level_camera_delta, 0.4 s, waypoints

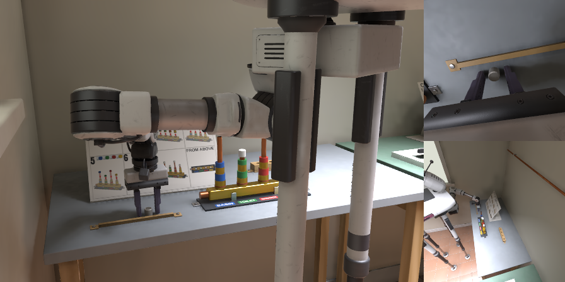R -185 457 1057, 0 100 0, -94 0 -35, 40. Base. Camera 1292, 0 24 97, 100 2 0

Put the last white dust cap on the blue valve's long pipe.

R500500500500501500460 B500500500
